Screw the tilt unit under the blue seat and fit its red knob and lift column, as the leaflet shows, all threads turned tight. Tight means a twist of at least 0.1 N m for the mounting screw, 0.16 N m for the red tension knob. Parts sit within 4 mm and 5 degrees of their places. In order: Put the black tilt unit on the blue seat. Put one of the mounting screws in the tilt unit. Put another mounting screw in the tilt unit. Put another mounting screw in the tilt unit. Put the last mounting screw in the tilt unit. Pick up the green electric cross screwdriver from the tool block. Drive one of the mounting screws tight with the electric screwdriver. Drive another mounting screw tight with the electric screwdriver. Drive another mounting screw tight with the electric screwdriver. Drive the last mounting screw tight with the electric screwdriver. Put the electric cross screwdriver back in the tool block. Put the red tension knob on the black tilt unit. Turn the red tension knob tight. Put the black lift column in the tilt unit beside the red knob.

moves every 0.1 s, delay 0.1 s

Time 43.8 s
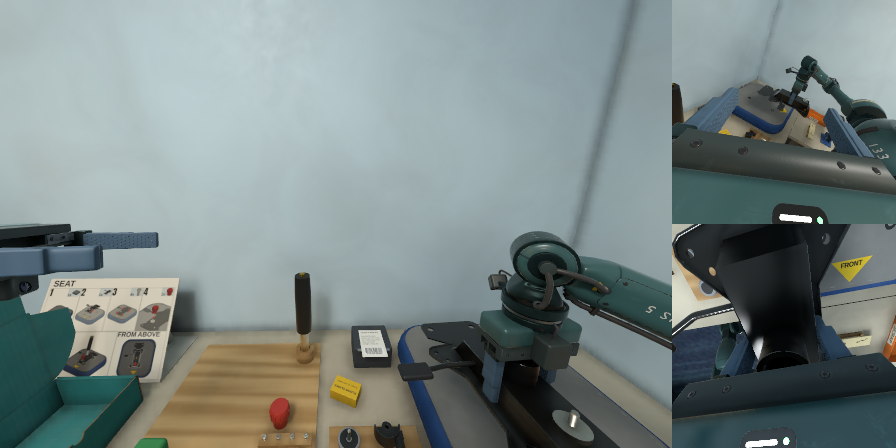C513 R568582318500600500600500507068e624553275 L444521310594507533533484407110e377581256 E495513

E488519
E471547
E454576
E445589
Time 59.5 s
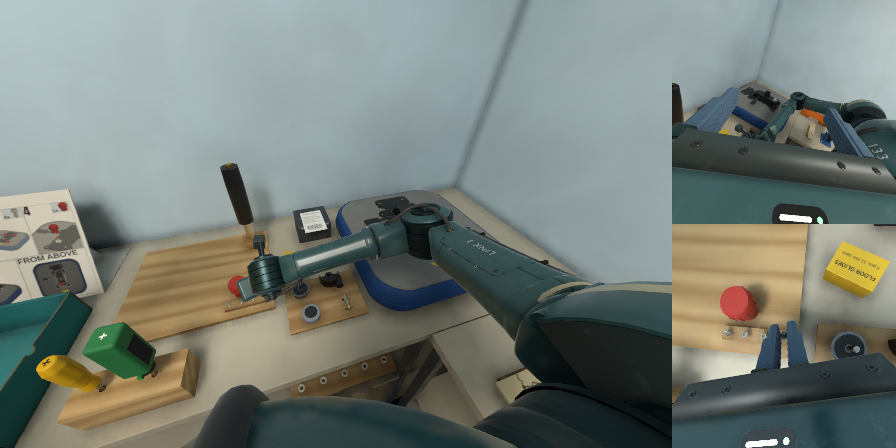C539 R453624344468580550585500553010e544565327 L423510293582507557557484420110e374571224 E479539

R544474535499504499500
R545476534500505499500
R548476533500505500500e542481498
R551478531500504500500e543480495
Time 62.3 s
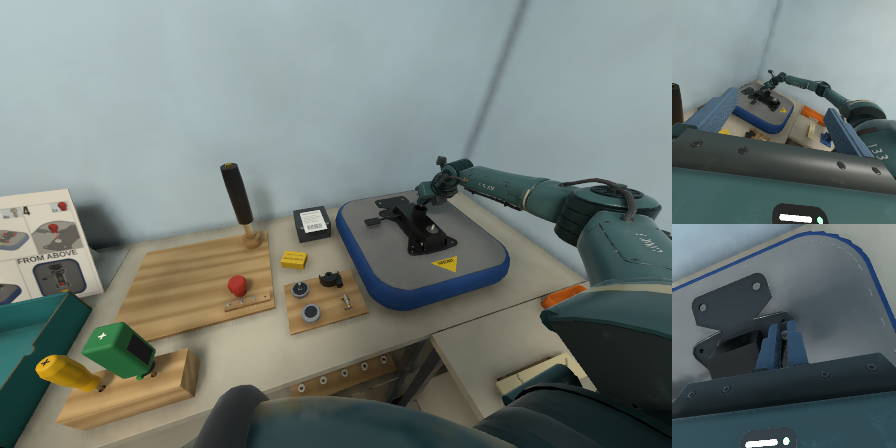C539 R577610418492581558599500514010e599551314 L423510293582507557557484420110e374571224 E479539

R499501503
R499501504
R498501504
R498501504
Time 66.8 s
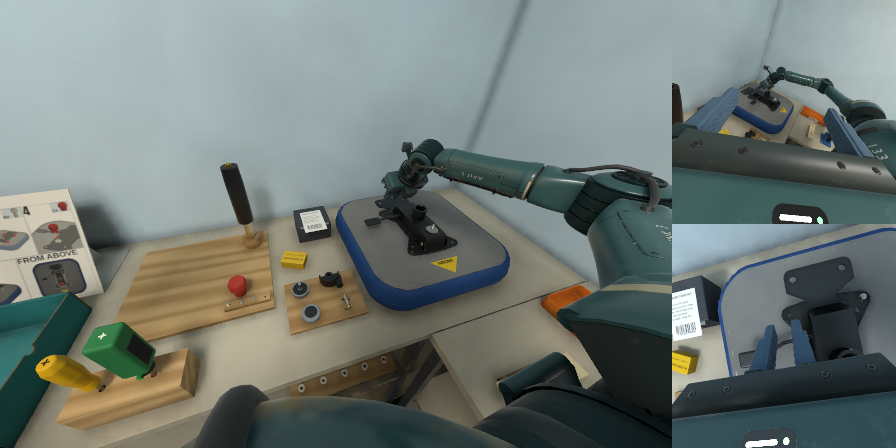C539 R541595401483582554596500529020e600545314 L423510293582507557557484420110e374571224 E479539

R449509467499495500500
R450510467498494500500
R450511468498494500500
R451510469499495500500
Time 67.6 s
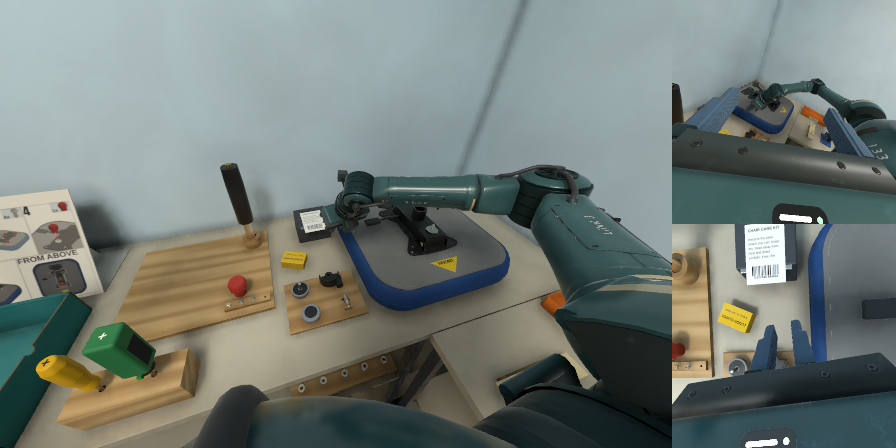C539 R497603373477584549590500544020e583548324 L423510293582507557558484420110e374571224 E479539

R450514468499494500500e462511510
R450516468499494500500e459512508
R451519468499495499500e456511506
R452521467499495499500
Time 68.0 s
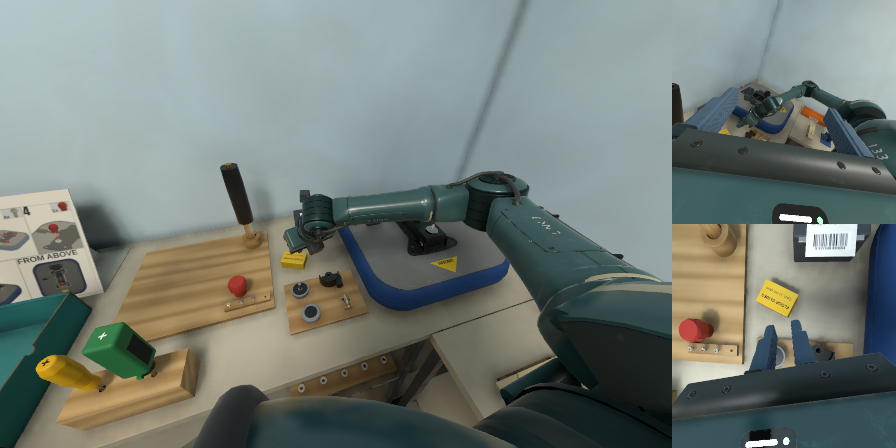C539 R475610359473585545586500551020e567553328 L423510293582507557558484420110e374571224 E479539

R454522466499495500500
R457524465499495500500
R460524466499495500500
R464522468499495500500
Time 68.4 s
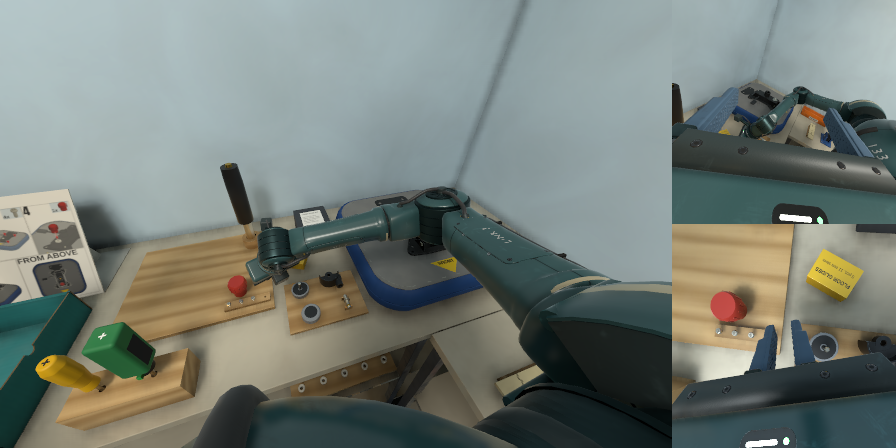C539 R455620344471586542582500557020e547560328 L423510293582507557557484420110e374571224 E479539

R473517476499496500500
R484511485
R493505493
hold
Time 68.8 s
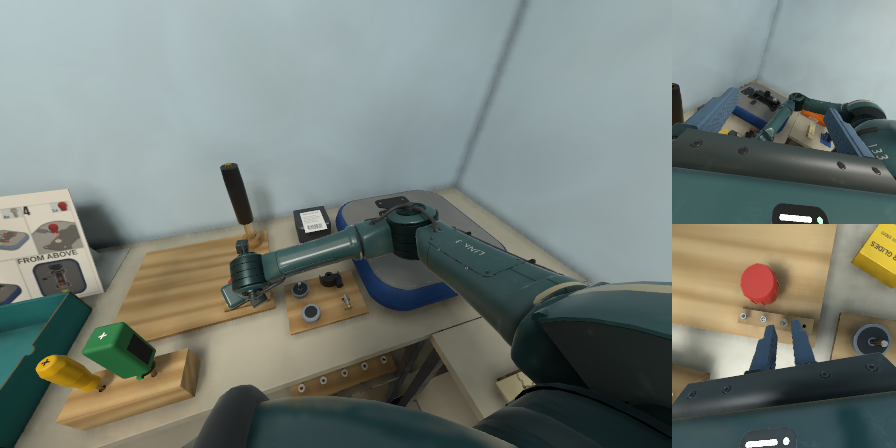C539 R445627335470587539579500561020e535565325 L423510293582507557557484420110e374571224 E479539

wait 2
R500500500
R499501501
R498503503
R497506505500499500500e498498500
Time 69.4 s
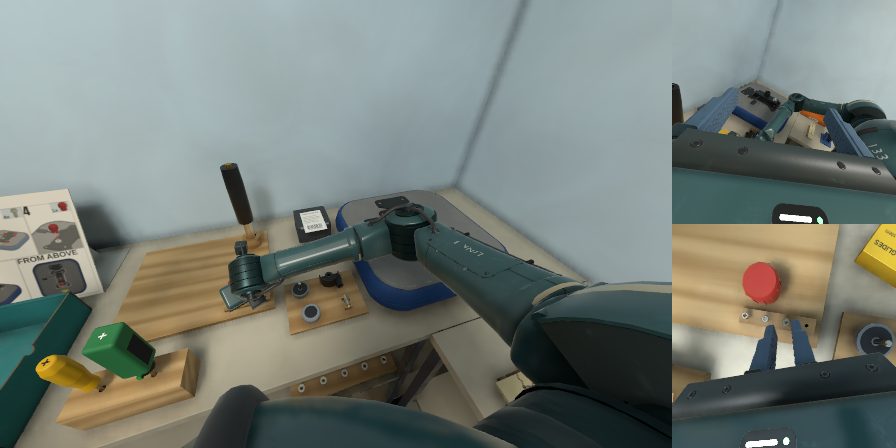C539 R445627335469587539579500561020e535566325 L423510293582507557557484420110e374571224 E479539

R496509507501499500500
R495510508
R497511505
R498508503
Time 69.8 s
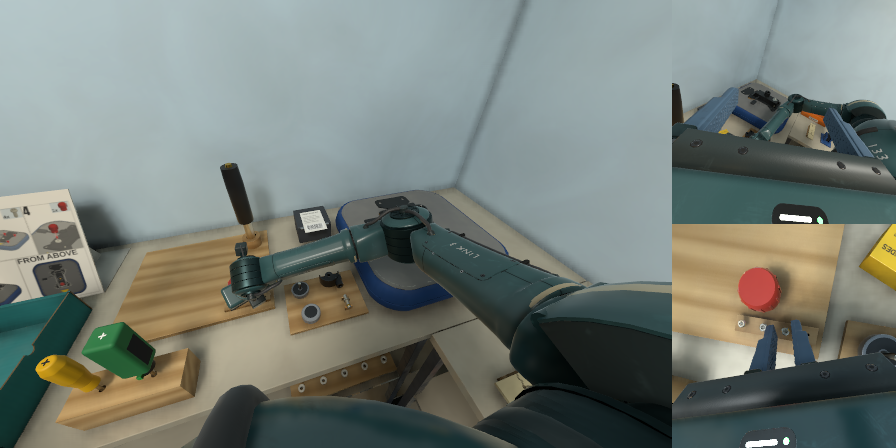C539 R443632338469586540579500562020e532567324 L423510293582507557557484420110e374571224 E479539

R499505502
R500503500
hold
hold
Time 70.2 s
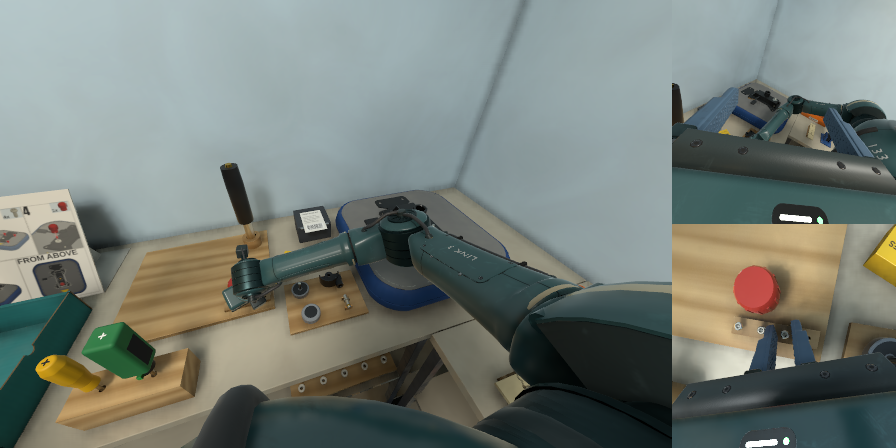C539 R442634339469586540579500562020e532567323 L423510293582507557557484420110e374571224 E479539

R500500500500500500480
hold
hold
hold
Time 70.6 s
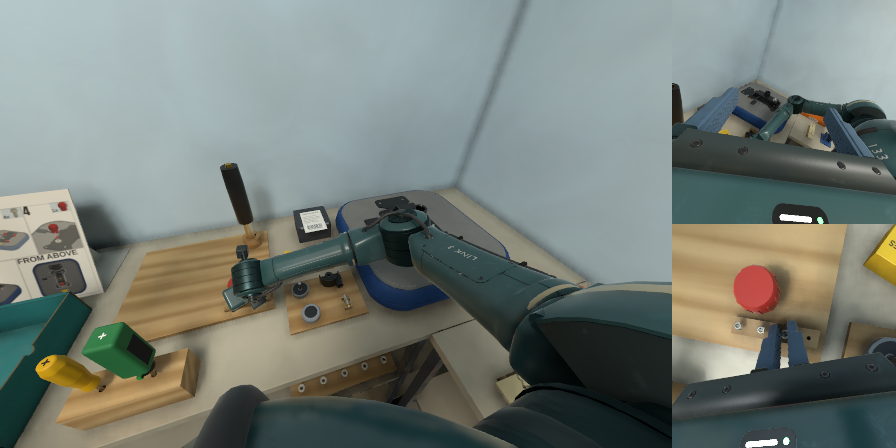C539 R443634339469586540579500561010e532568323 L423510293582507557557484420110e374571224 E479539

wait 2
R500496500
R500491500
R500483501
R503477502
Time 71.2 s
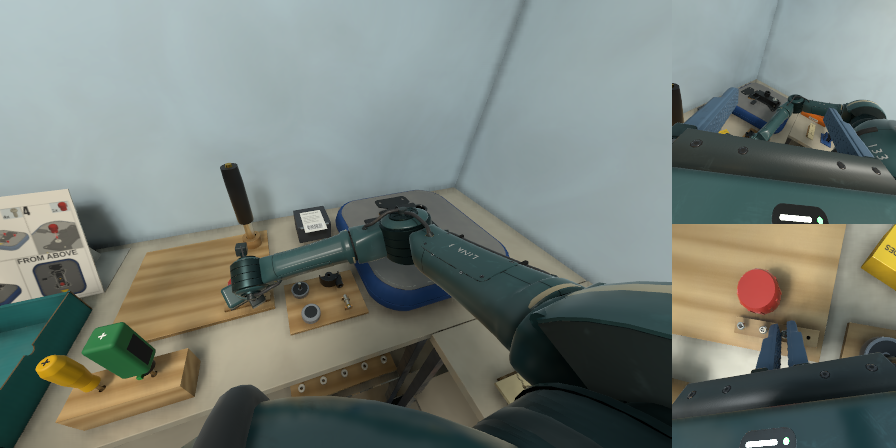C539 R443631339469586540579500562010e532567324 L423510293582507557557484420110e374571224 E479539

R521473505500502500500
R540471508500505500500
R551473510499506500500
R553476509499506500500e549484507
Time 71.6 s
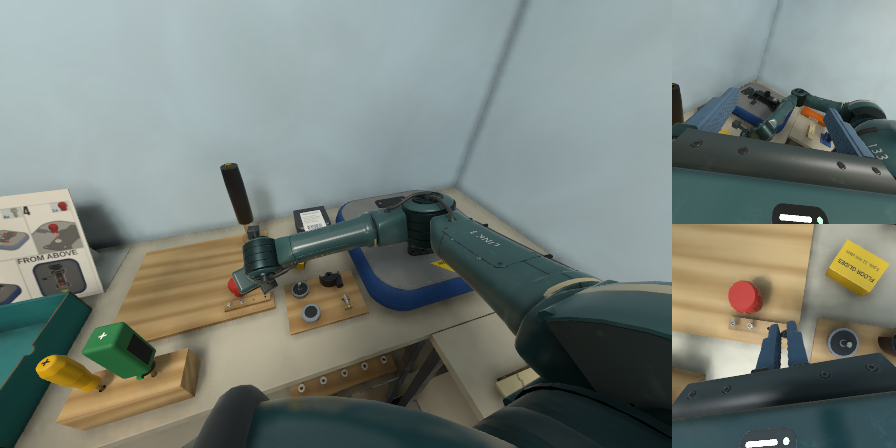C539 R454619341471586541581500558010e542561327 L423510293582507557557484420110e374571224 E479539

R555480508500506499500e550484503
R556484507500506499500e551485499
R557488506500506500500
R558492506500506500500
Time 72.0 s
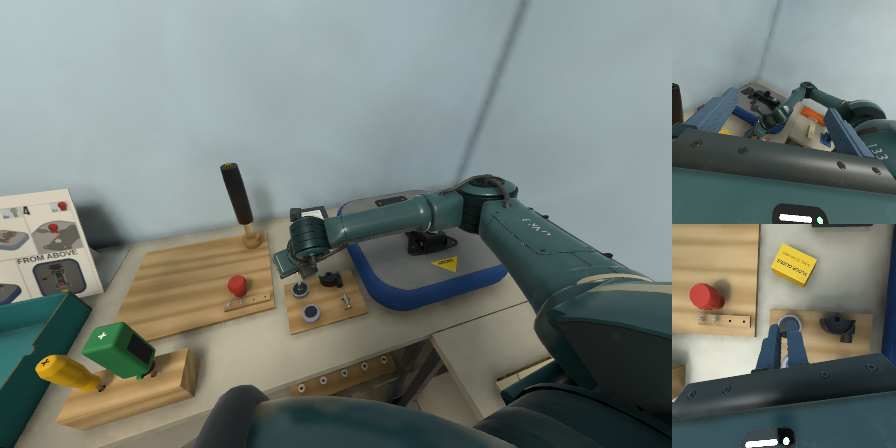C539 R481610344475586544587500550010e570553328 L423510293582507557557484420110e374570224 E479539

R558494507500506499500
R558495507499506499500
R557495508499505500500e550488475
R557496508500505500500
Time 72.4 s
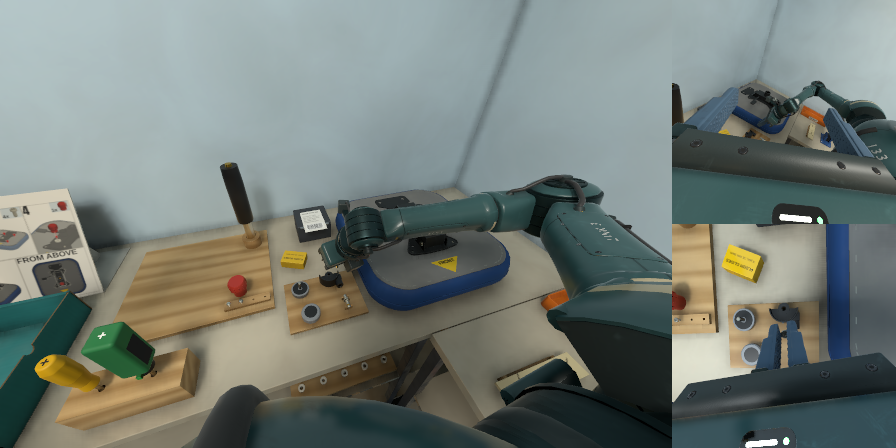C539 R504607347478587545590500543010e587551322 L423510293582507557557484420110e374570224 E479539

R557496508500505499500
R557497507500506499500
R557497507500506500500
R558498506500506500500
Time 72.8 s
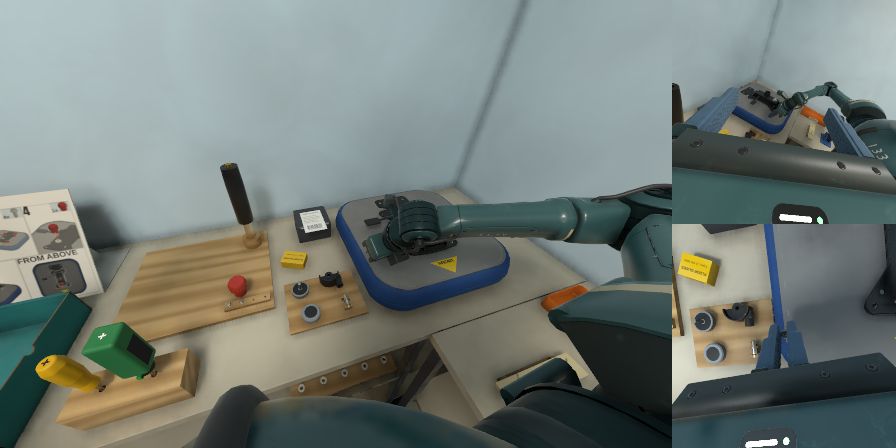C539 R529606350482586547593500536010e608547307 L423510293582507557557484420110e374571224 E479539

R559499506500506500500
R558500507500505500500
R558502509500505499500
R558503512500506499500
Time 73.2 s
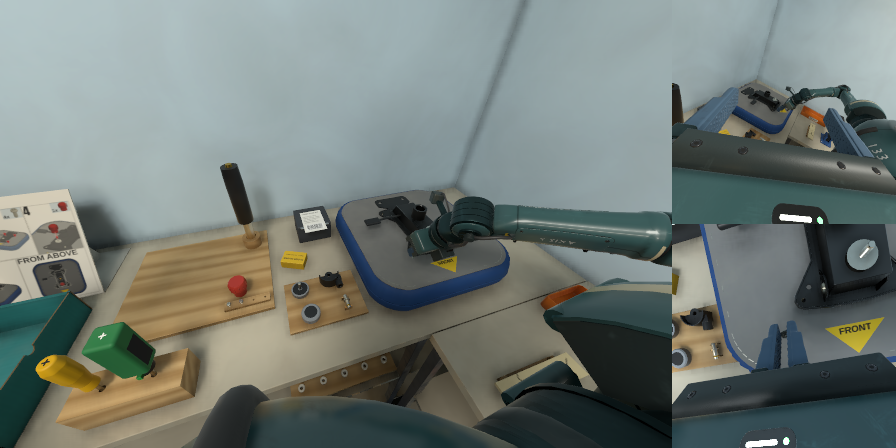C539 R554606353486586548596500528010e622543287 L423510293582507557557484420110e374571224 E479539

R556505518500506500500
R552506524500506500500
R547507530500506499500
R541507532500505499500
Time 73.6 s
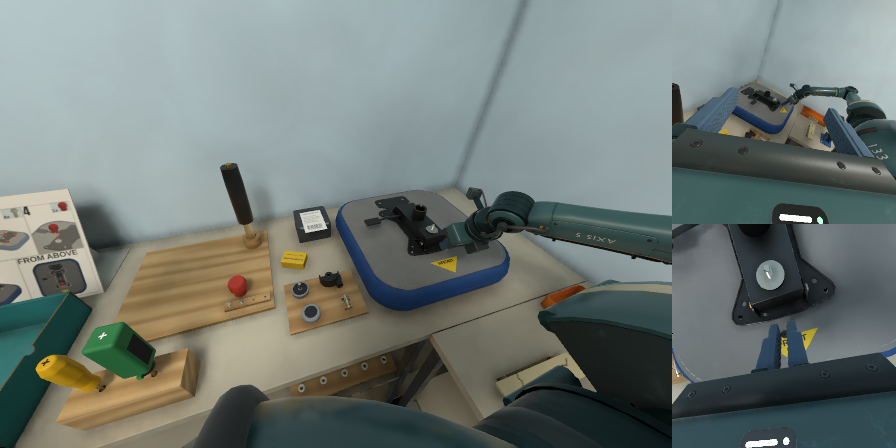C539 R578608362490586549598500519010e626541276 L423510293582507557557484420110e374571224 E479539

R528506526500504500500
R517504518
R508501509
hold
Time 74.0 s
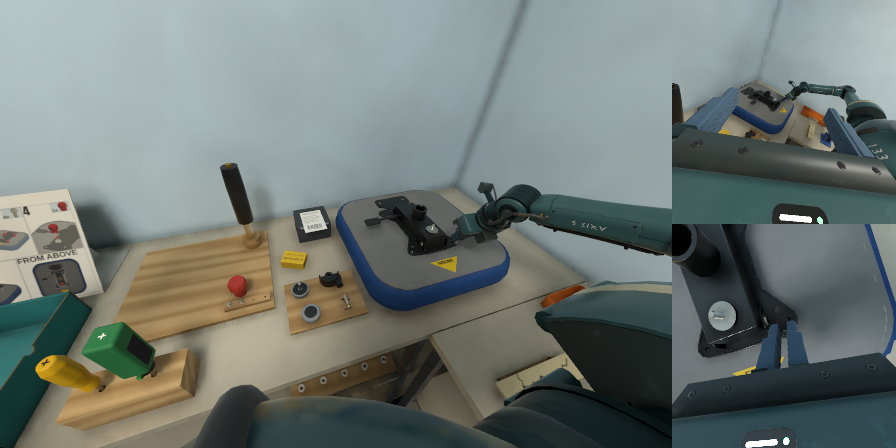C539 R589610372493587550599500514010e625541280 L423510293582507557557484420110e374571224 E479539

R499500500
hold
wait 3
R500501502
R500501503
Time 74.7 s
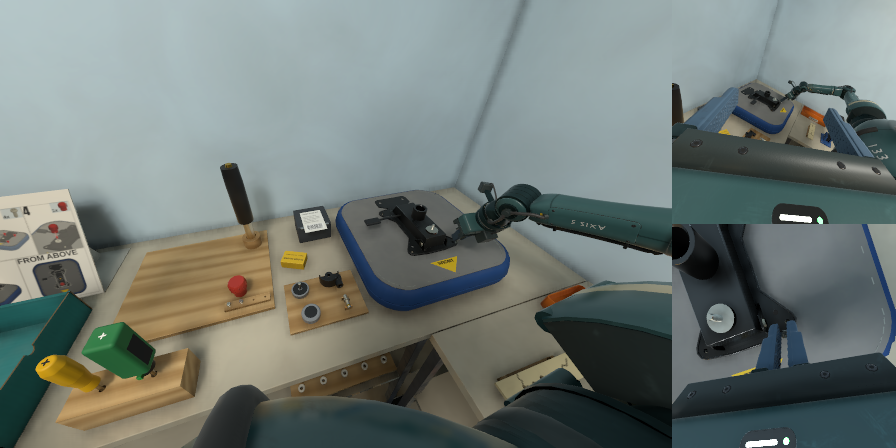C539 R589610372493586550599500514010e625541280 L423510293582507557557484420110e374571224 E479539

R500502504
R501502505
R501502505
R500501505
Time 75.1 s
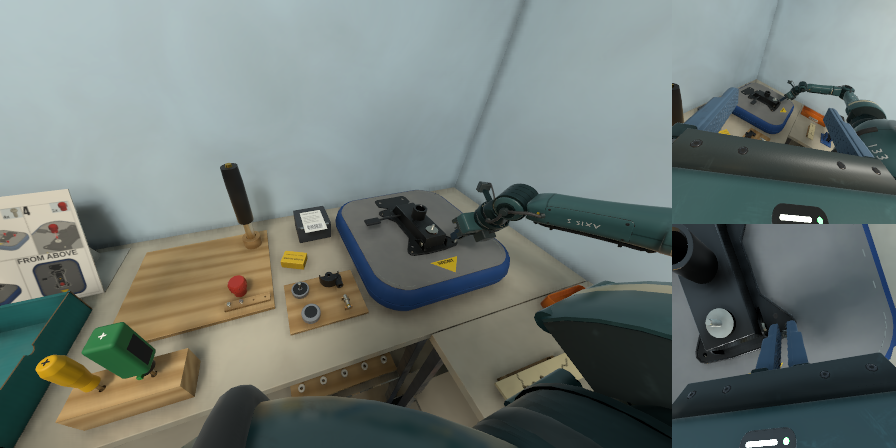C539 R589611374493587550599500515010e624542282 L423510293582507557557484420110e374571224 E479539

R500501505
R500502505
R500502504
R500502502
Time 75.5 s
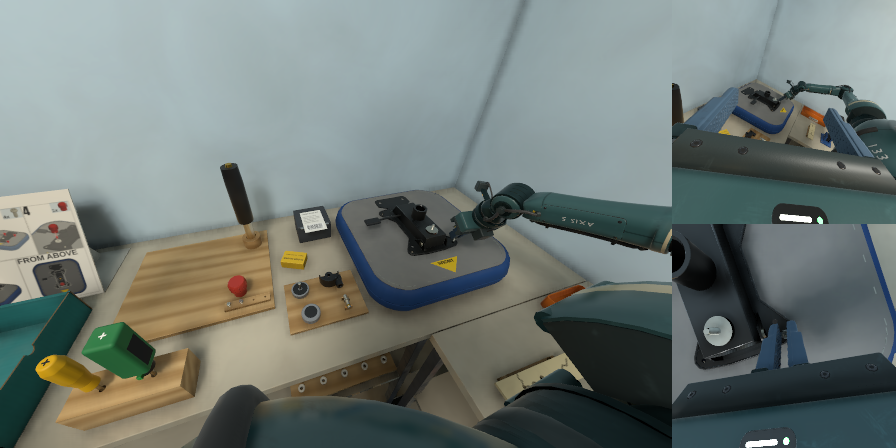C539 R589612376493587550599500515010e624542284 L423510293582507557557484420110e374571224 E479539

R500502501
R500503500
R500504500
R500504500
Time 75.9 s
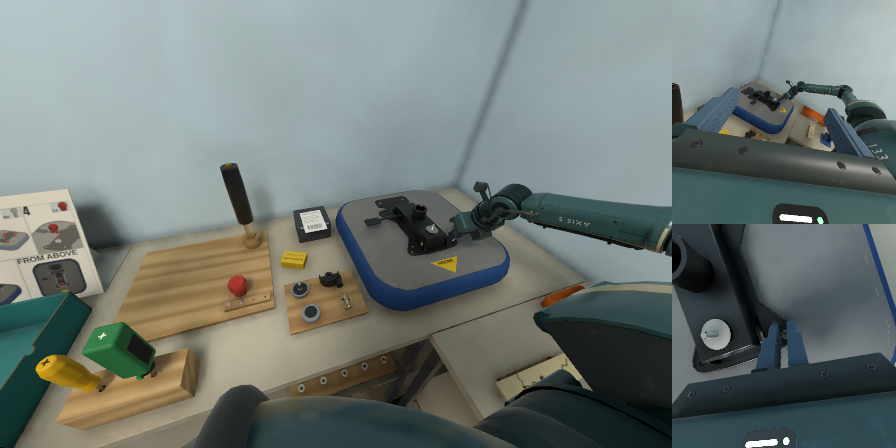C539 R589613377493586550599500514010e623543284 L423510293582507557557484420110e374571224 E479539

R500505500
R500505500
R500505500
R500505500
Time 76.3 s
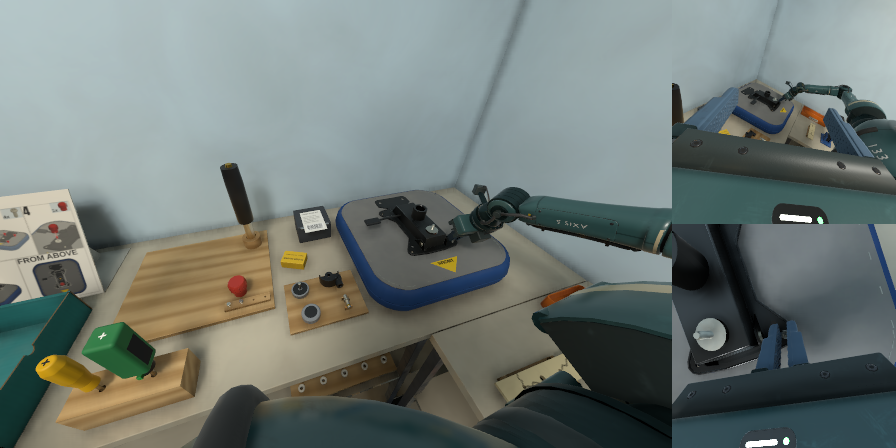C539 R589615377493586550599500515010e623543285 L423510293582507557557484420110e374571224 E479539

R500504500
R500500500
hold
hold
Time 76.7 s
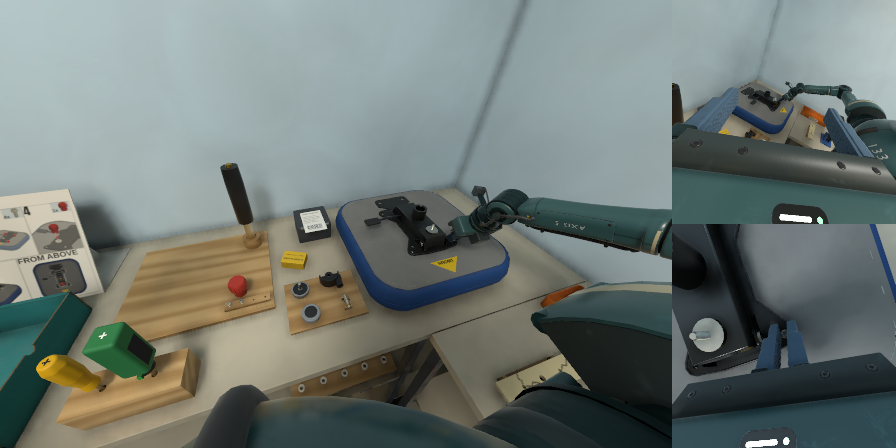C539 R589615377493586550599500514010e623543285 L423510293582507557557484420110e374571224 E479539

hold
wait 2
R500500500500500500510
hold
hold
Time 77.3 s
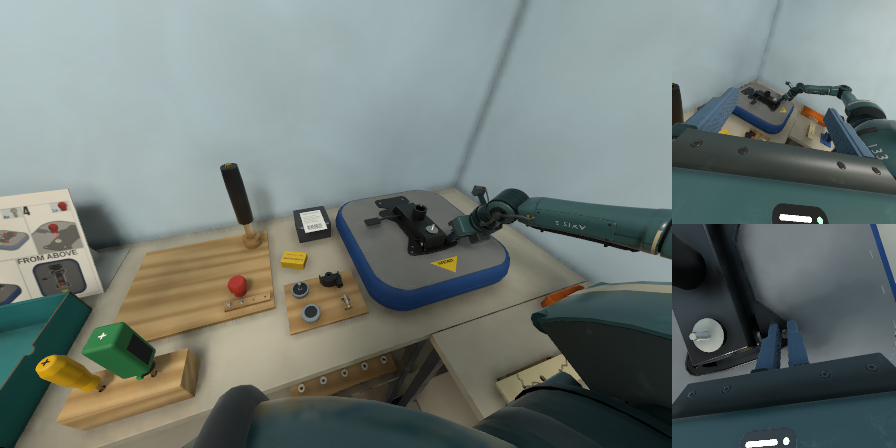C539 R589615377493586550599500514015e623543285 L423510293582507557557484420110e374571224 E479539

hold
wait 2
R500495498
R499490494
R494486485
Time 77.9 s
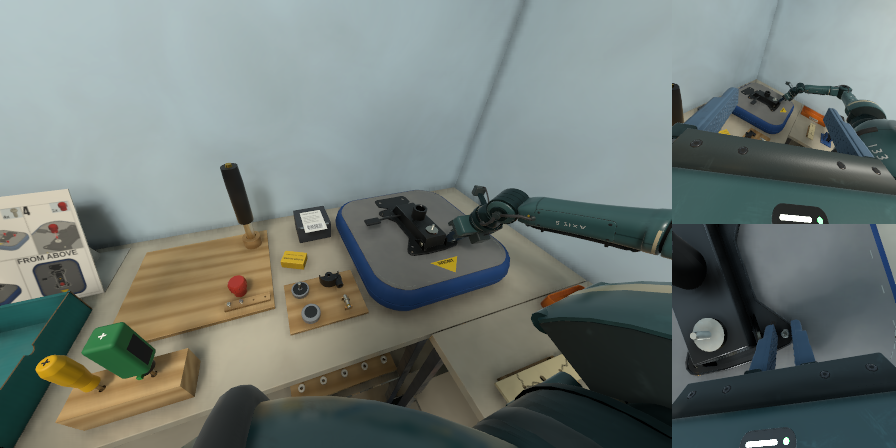C539 R589615377493587550599500514020e623543284 L423510293582507557557484420110e374571224 E479539

R487486475500499500500
R476490466500498500500
R466496462500497500500
R457499466500496500500
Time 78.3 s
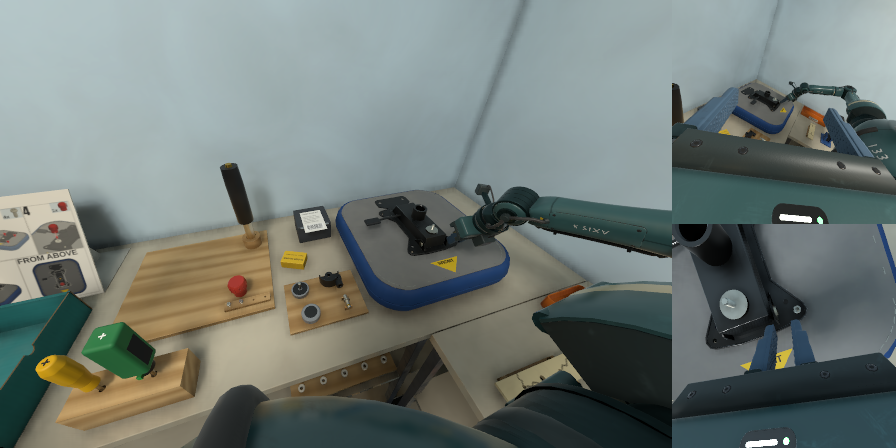C539 R584609366492586550599500516020e626540278 L423510293582507557557484420110e374571224 E479539

R450499472500496500500
R445499480500496501500
R443500485499496501500
R442500488499496500500
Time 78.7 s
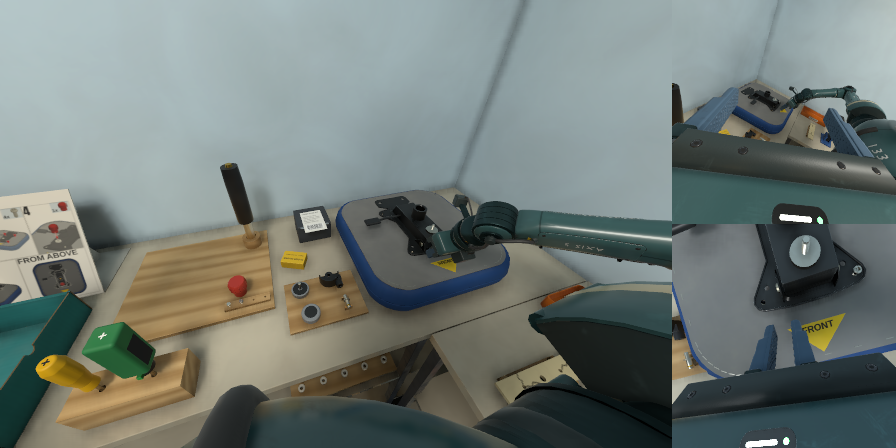C539 R562609354489586550598500522020e625541281 L423510293582507557557484420110e374571224 E479539

R442501490500497500500
R442501491500497500500e471514544
R441502491500496500500e464513545
R441502490500496500500e459514543
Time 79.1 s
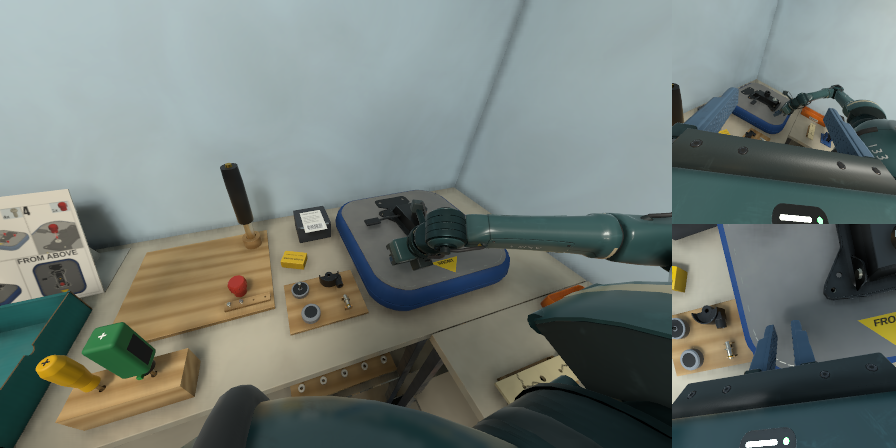C539 R534609349486586548596500527020e610550304 L423510293582507557558484420110e374571224 E479539

R440503488500496500500e454516540
R440503488500496500500e449514537
R440505488500497500500
R440505489500497501500
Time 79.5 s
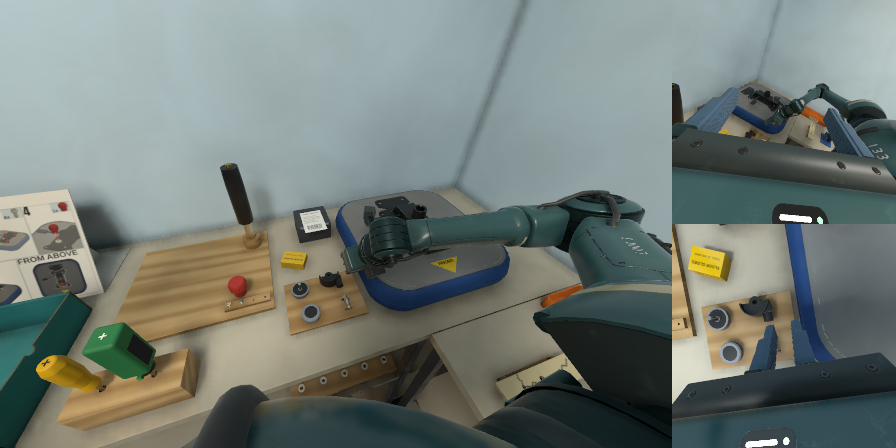C539 R511610344484587547595500532020e594555317 L423510293582507557558485420110e374571224 E479539

R441506489500496501500
R442506489500496500500
R443508490500496500500e443508510
R443510491500496501500
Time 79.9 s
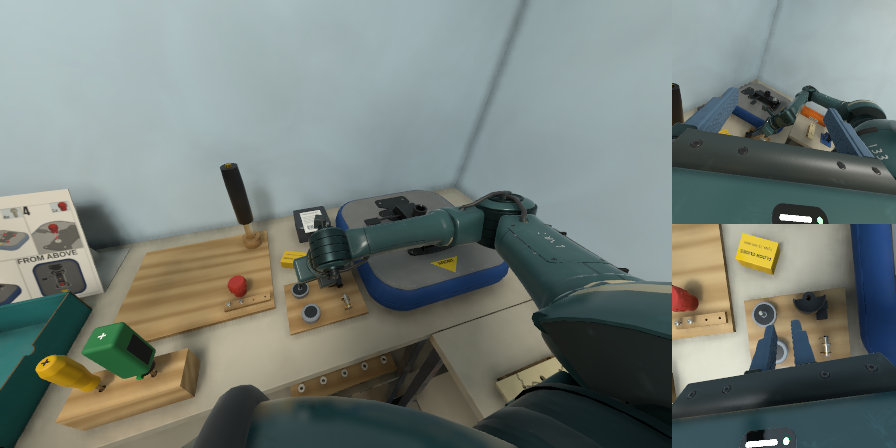C539 R485613340482587547593500537020e569561326 L423510293582507557558484420110e374571224 E479539

R444512492500496501500
R444515492500496500500
R445518492500496500500
R448520491500496500500
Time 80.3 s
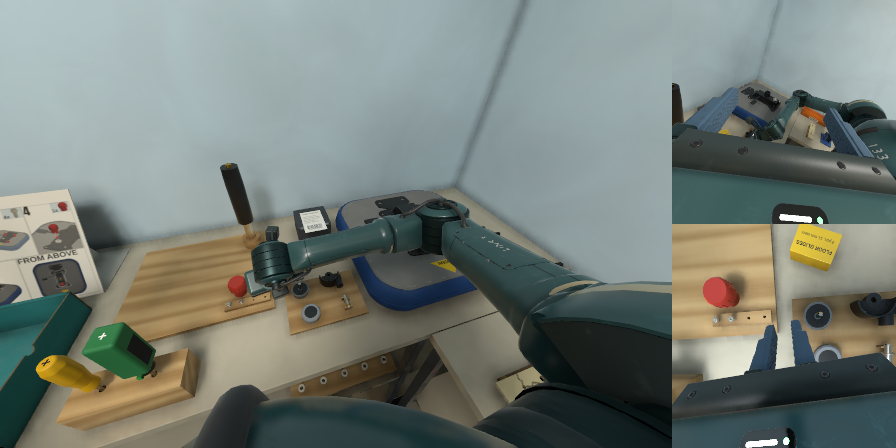C539 R460618336479587545591500542020e545565326 L423510293582507557558484420110e374571224 E479539

R452520492500497501500
R464516494501498501500
R478510496501498501500
R490505498
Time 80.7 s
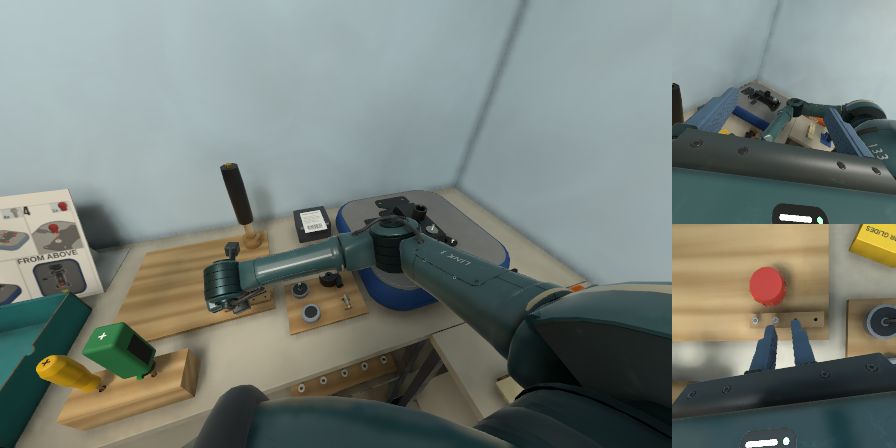C539 R440626333478587545589500545020e526570320 L423510293582507557558484420110e374571224 E479539

hold
hold
hold
hold
R499502502
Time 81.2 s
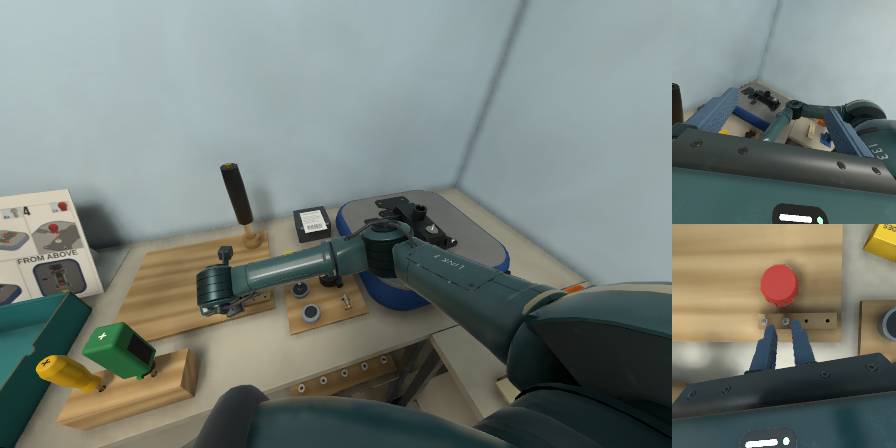C539 R437627332476586545589500546020e524570319 L423510293582507557557484420110e374571224 E479539

R498504505
R497508508
R497510509
R497511507
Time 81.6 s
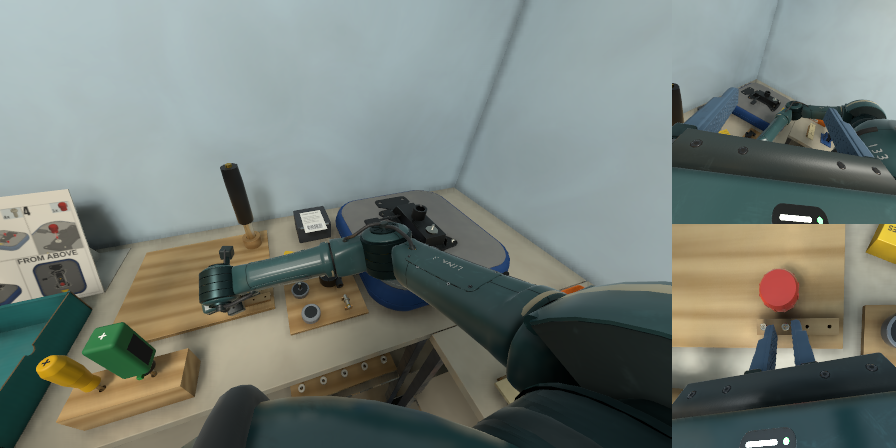C539 R436630335477586545589500546020e523571319 L423510293582507557557484420110e374571224 E479539

R498509505500499499500
R499507503
R499504501
R500502499
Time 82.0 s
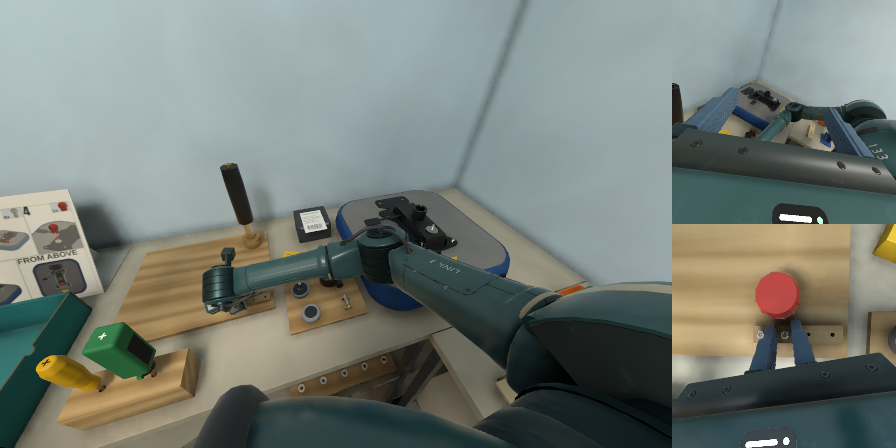C539 R435633337477587544588499547020e522572317 L423510293582507557557484420110e374571224 E479539

hold
hold
R500500501500500500480
hold
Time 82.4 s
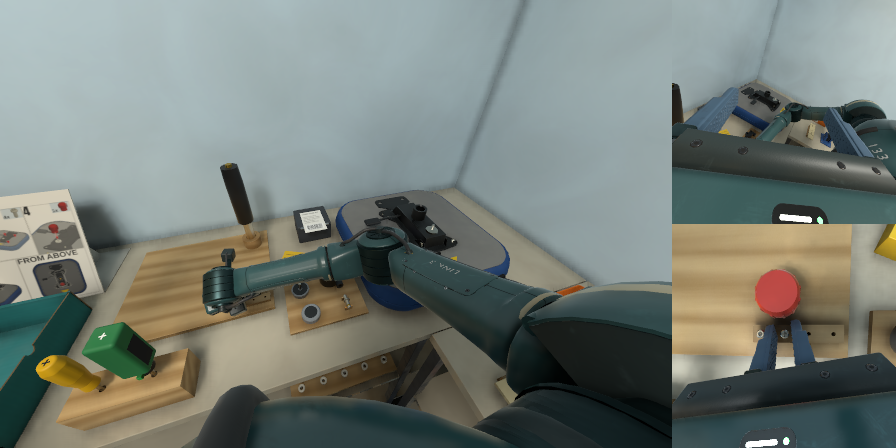C539 R435634337477587544588499547020e522572317 L423510293582507557557484420110e374571224 E479539

hold
hold
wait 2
R500496500
R500491500
